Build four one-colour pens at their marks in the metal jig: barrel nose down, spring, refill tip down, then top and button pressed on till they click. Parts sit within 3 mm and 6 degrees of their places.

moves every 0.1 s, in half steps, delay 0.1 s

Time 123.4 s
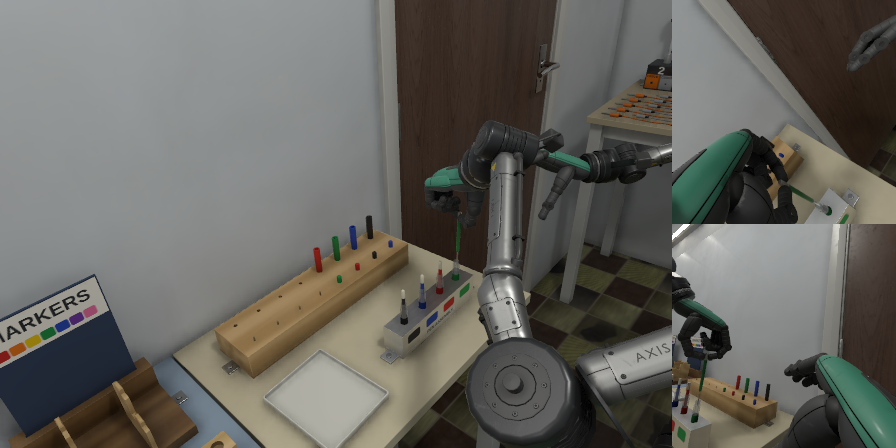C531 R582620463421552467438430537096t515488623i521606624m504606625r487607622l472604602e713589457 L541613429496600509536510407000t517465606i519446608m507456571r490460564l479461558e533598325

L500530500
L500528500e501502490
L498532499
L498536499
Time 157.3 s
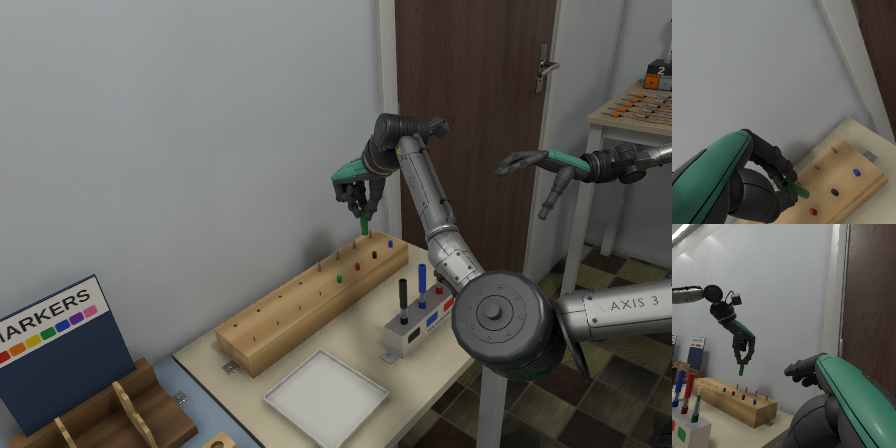C531 R581620463421552467438430537096t515488623i521606624m504606625r487607622l472604602e713589457 L505612444494600506556508417003t515462625i524444626m506444625r490458557l478459552e534592341

L598482456498518499500
L598482456496518501500
L596484457496518501500
L595492459498516499500
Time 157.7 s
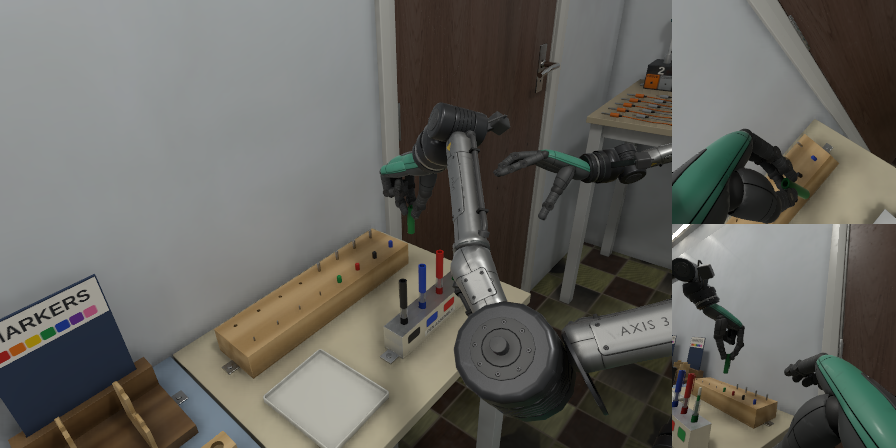C531 R581620463421552467438430537096t515488623i521606624m504606625r487607622l472604602e713589457 L526607435494600506545508411003t515462625i524444626m506444625r490458557l478459552e532594333

L576506465498512499500
L548522479498510499500
L522524491
Lt499492497r500499500
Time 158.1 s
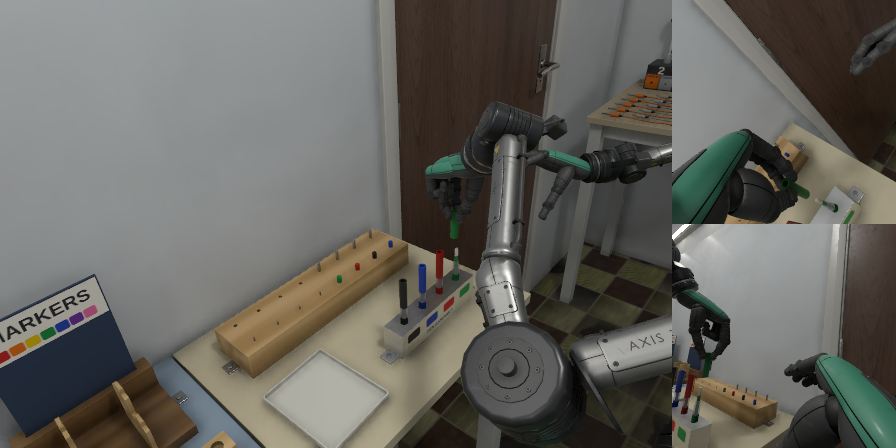C531 R582620463421552467438430537096t515488623i521606624m504606625r487607622l472604602e713589457 L542609428494600505536507407003t515462625i524444626m506444625r490458557l478459552e533598327

hold
L500500500
hold
L499504497501500498500
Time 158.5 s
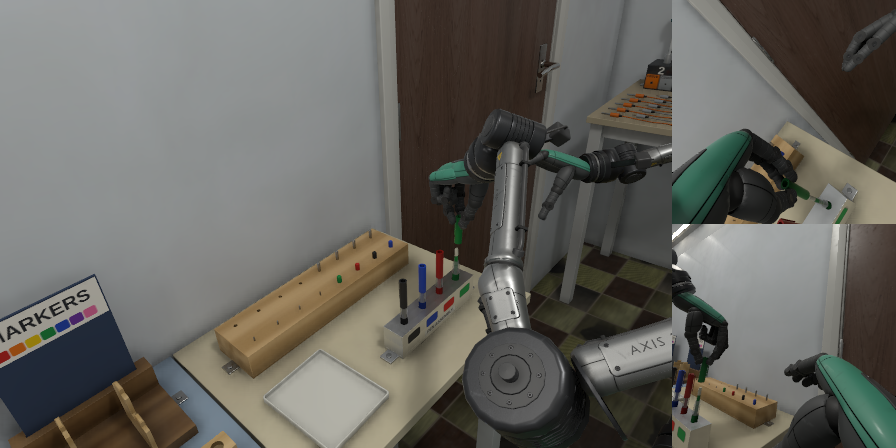C531 R581620463421552467438430537096t515488623i521606624m504606625r487607622l472604602e713589457 L543610428494600505536507407003t514463624i524444626m506444625r490458558l478459552e533598327

L496510499503500497500
L498514499
L498516499
L500516500
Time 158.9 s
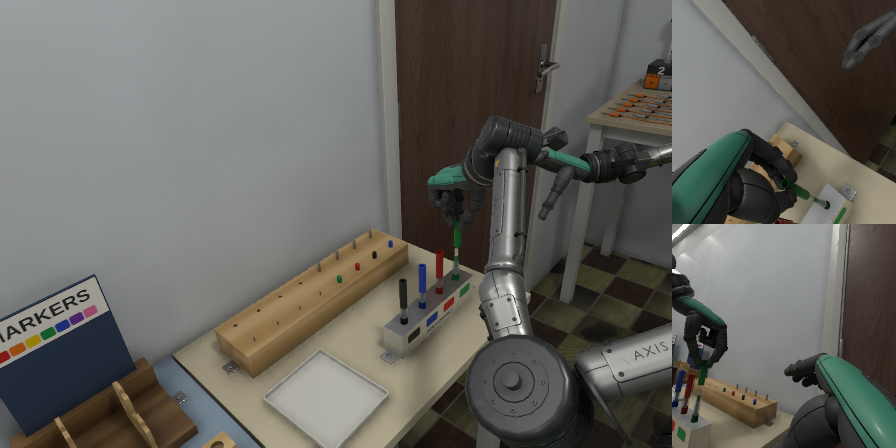C531 R581620463421552467438430537096t515488623i521606624m504606625r487607622l472604602e713589457 L542612428496600507536508407003t514463624i524444626m506444625r490458558l478459552e534599326

L500520500
L500524500t501492498
L500524500
L501520498
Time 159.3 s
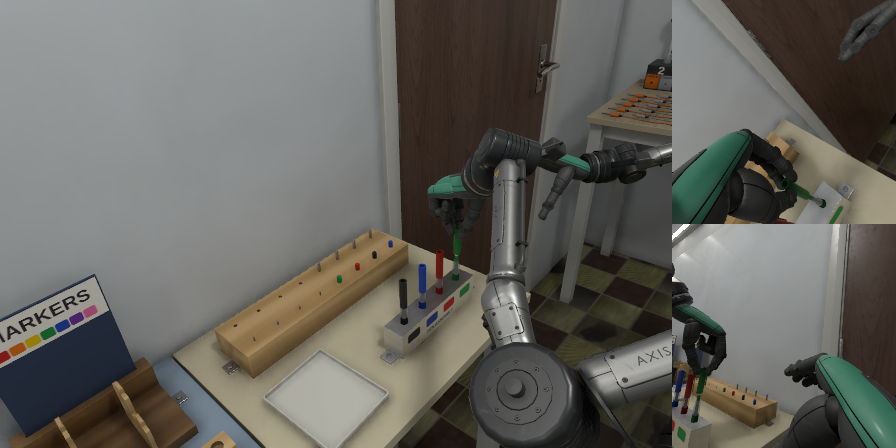C531 R582620463421552467438430537096t515488623i521606624m504606625r487607622l472604602e713589457 L542616428496600507536508407003t514463624i524444626m506444625r490458558l478459552e534600324

L501516498
L498512499501500498500
L496510499503500497500
L497508497503500497500
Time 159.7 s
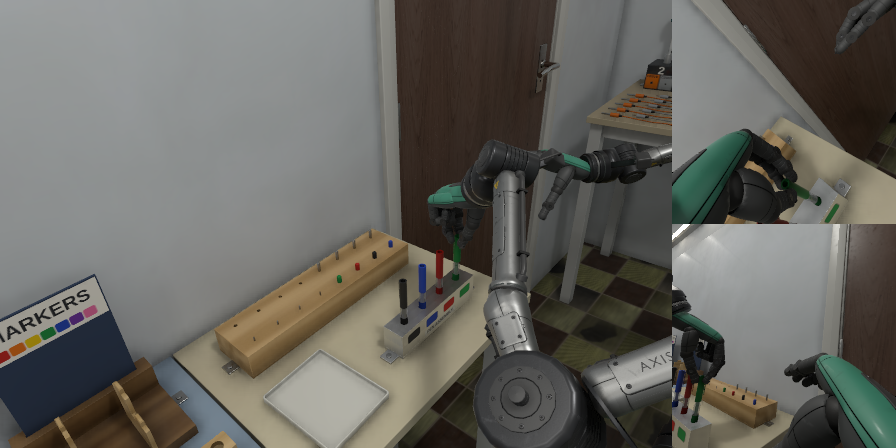C531 R582620463421552467438430537096t515488623i521606624m504606625r487607622l472604602e713589457 L542620428497600507536508407003t514463625i524444626m506444625r490458558l478459552e535601322

hold
hold
hold
L500500500t501496499i499502499m500502499
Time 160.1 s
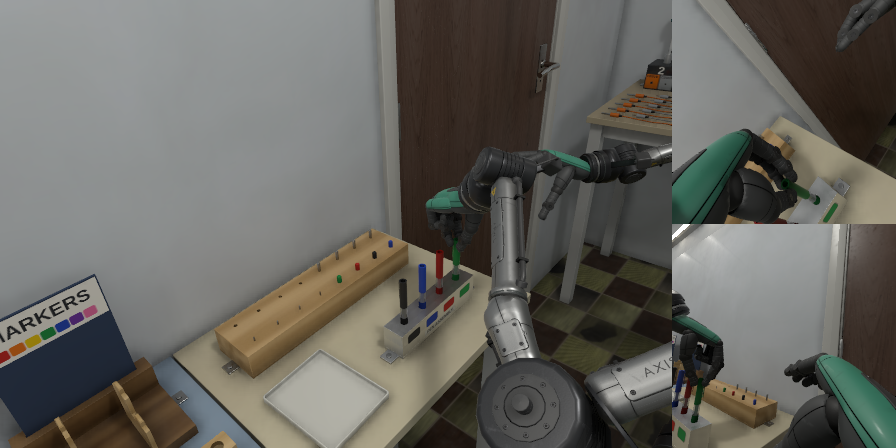C531 R581620463421552467438430537096t515488623i521606624m504606625r487607622l472604602e713589457 L542621428498600508536509407003t514463625i524444626m506444625r490458558l478459552e535602321

L500502500t500499500i500501500m500501500
Lt500501500i500499500m500499500
L500500500t500502500i500499500m500498500
L500498500t500502500i500498500m500497500
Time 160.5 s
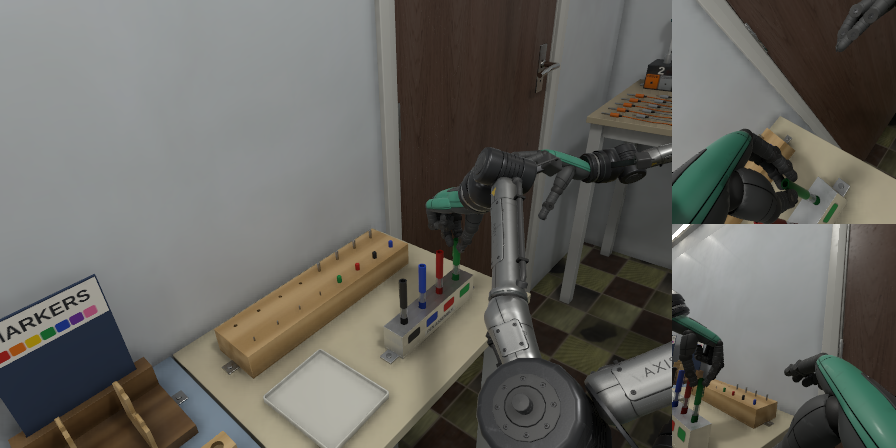C531 R582620463421552467438430537096t515488623i521606624m504606625r487607622l472604602e713589457 L542621428498600508536509407005t514464625i524443626m506444626r490458558l478459552e535602321

Lt500503500i500497500m500496500
Lt500507500i500492500m500491500r500501502l500501502
L500494500m500494500r500502504l501502503
L500480500t501504500i500496500r500501503l501502505
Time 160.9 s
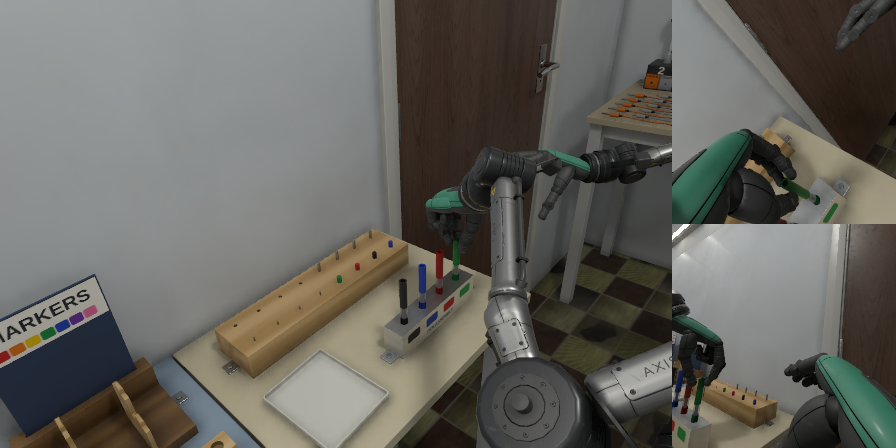C531 R581620463421552467438430537096t515488623i521606624m504606625r487607622l472604602e713589457 L542621428498600508536509407014t514468625i524439626m506439625r490458558l478459553e535602321

L500466500r500502504
L501462498l500500503
L501466498r500501503l500500502
L502478501e492488504
